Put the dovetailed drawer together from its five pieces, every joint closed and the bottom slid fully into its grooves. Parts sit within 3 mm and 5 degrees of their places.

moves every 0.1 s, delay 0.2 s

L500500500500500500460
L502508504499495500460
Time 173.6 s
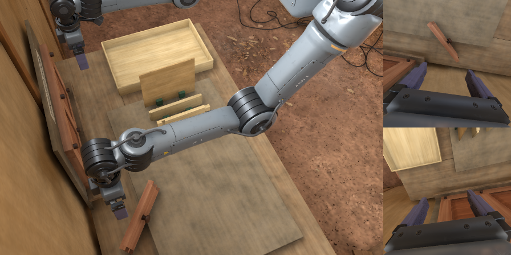C557 R405728469500600500537500407094e490684499 L448729346500600500537500407094e532680380

L505522509498487499460
L510537516497478498500
L513548521495471498500
L515555525494466497466
L515556526494465496500
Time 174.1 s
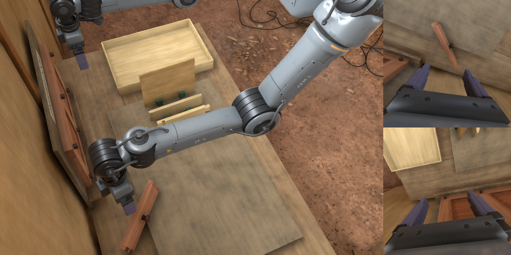C557 R405728469500600500537500407094e490684499 L451741351502600496559496420073e535683382

L512547522496470497500
L510536516497478498500
L506522509498488498500
L502509503499496499500
hold
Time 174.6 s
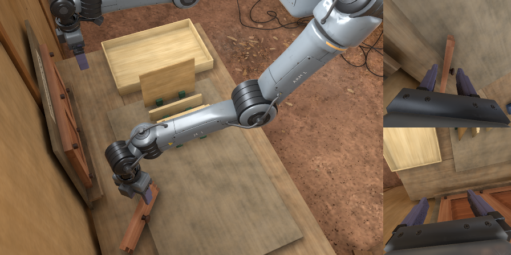C557 R405728469500600500537500407094e490684499 L459767362512599492591486462046e534684388

hold
hold
hold
L500510499501500500500
L501521498
L502527498
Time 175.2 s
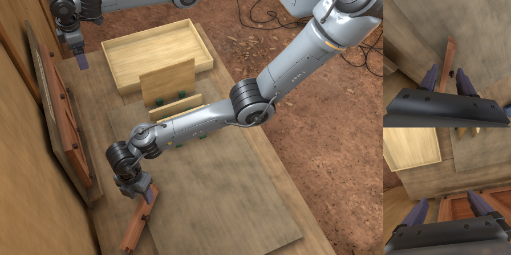C557 R405728469500600500537500407094e490684499 L459768362512599491592485463046e533683389

L503528497
L503522498500500501500
L501515499
L501509500
hold
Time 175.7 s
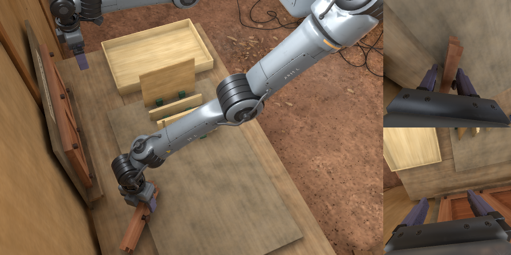C557 R405728469500600500537500407094e490684499 L460782361512599492592486463046e525677387

hold
hold
L500500500500500500460
L500500500500500500460
L500500500500500500460
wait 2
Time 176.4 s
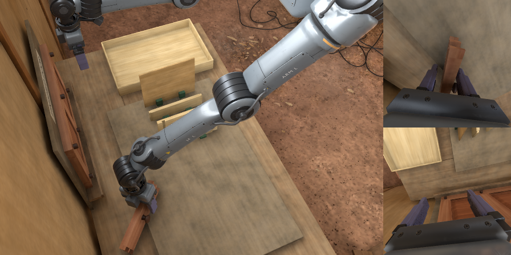C557 R405728469500600500537500407094e490684499 L460783361512599492592486463046e523675386

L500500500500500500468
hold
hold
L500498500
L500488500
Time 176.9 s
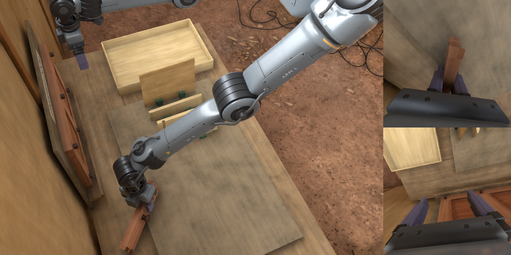C557 R405728469500600500537500407094e490684499 L460783361512599492592486463022e523675386

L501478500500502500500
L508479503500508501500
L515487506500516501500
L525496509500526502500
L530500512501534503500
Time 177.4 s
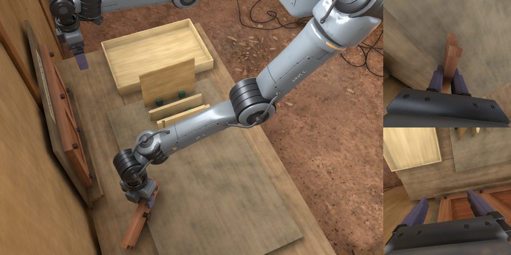C557 R405728469500600500537500407094e490684499 L462775362510599492589487455024e533683389

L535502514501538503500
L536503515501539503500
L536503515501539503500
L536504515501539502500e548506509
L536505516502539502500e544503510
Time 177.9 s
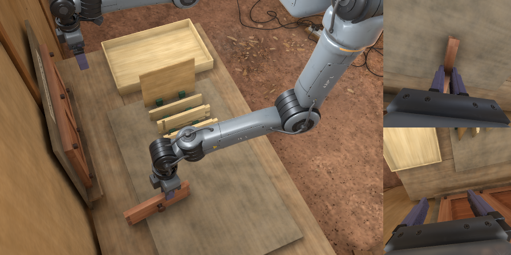C557 R405728469500600500537500407094e490684498 L479774369498600491543493410018e563695391

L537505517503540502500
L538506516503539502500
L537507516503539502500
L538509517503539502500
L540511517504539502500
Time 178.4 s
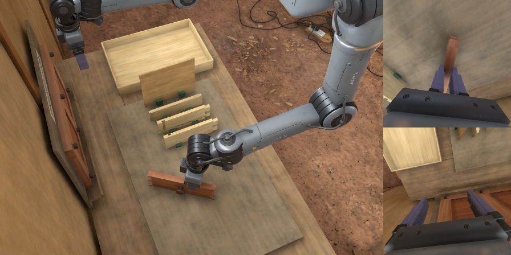C557 R405728469500600500537500407094e490684499 L500775378489599501463497407018e591696396

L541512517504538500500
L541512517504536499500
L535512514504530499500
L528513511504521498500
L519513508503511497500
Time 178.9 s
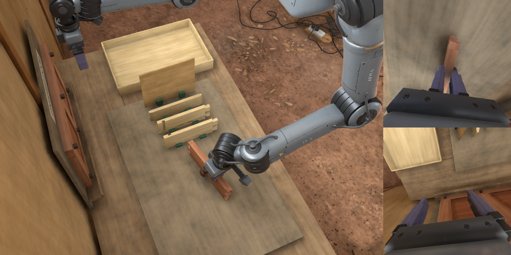C557 R404728469500600500537500407094e490684499 L517776386490599512415498448018e601694395

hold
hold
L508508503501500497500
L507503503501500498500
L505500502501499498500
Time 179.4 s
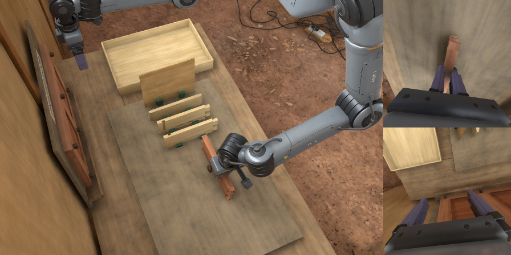C557 R404728469500600500537500407094e490684499 L521776387491598515408498461017e604693394

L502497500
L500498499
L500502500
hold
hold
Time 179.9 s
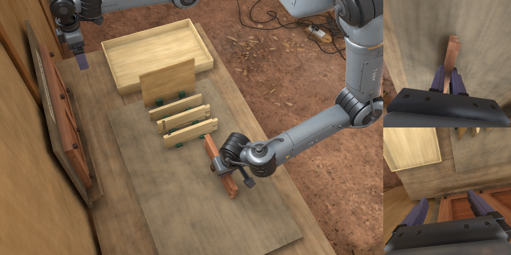C557 R405728469500600500537500407094e490684499 L523776388493599516408500461017e604693395

hold
hold
L500500500500500500519
hold
hold
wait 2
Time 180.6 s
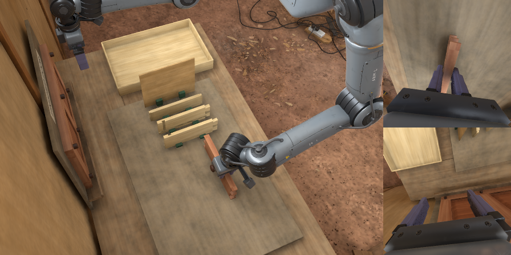C557 R405728469500600500537500407094e490684499 L523776388493599516408500461031e604693394

hold
L500493500
L499480501
L497476507500495499500
L493482517499487499500
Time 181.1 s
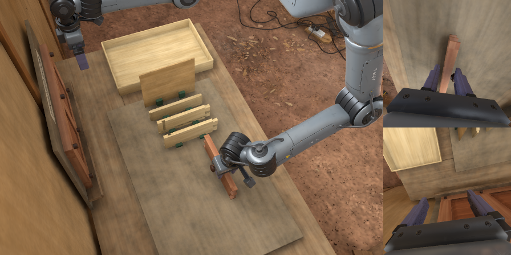C557 R405728469500600500537500407094e490684499 L523773388493598516408500461036e603693395

L486489530498477498500
L480494542498467497500
L476496552497461496500
L477497555497459496500
L478497555498459496500
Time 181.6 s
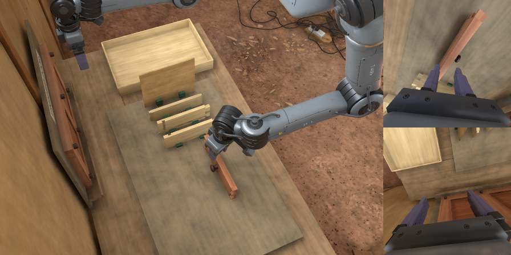C557 R405728469500600500537500407094e490684499 L515766403492599510432502426036e605693403

L478498555499458496500
L478499556499458496500
L478501556499459496500
L480505549500465496500
L485510537501474497500
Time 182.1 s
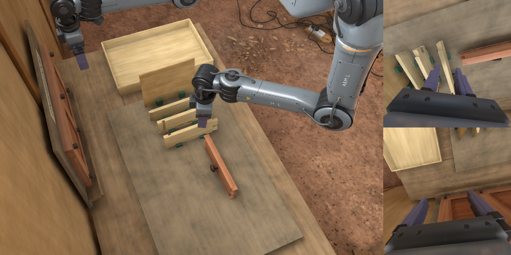C557 R405728469500600500537500407094e490684499 L503765434496600500506501400036e589696394

L492510522500483498500
L497505509
hold
hold
hold
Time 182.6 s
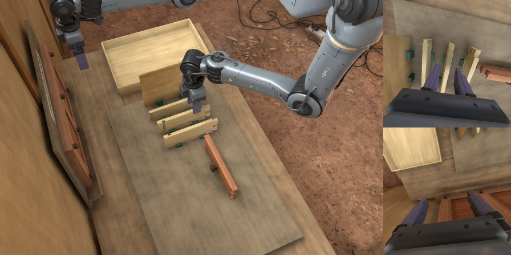C557 R405728469500600500537500407094e490684499 L498768448501600499540499408036e574697405

L500510499501500501500
L500521499
L501527500501500500500
L500528499
L500523500
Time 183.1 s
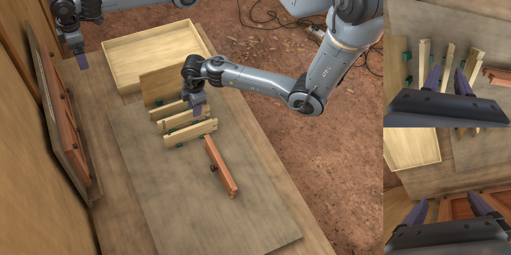C557 R405728469500600500537500407094e490684499 L498774448500600501540501408036e575697406

L500516500
L500508500
hold
L500500500
hold
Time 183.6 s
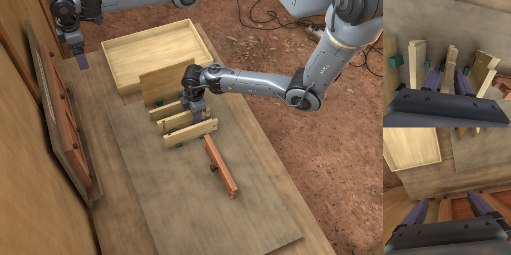C557 R405728469500600500537500407094e490684499 L498784448500600501540501408036e573696409

R500500500500500500460 L500500500500500500464
R500500500500500500460
R500500500500500500460
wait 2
R500500500500500500460
R500500500500500500464
hold
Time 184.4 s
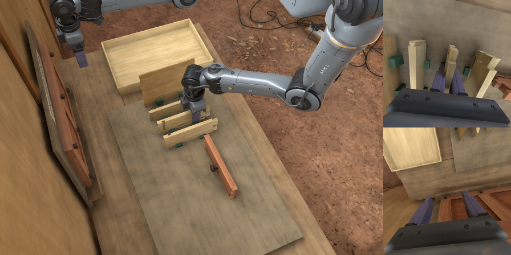C557 R405728469500600500537500407064e490684499 L498784448500600501540501408016e573696409

hold
hold
hold
hold
L500498500
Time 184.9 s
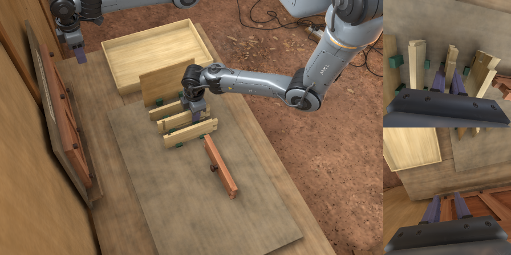C557 R405728469500600500537500407036e490684499 L498784448500600501540501408016e573696409

L500486500
L500472499
L501460497500503500500
L504456494500507500500
L509466485500515500500
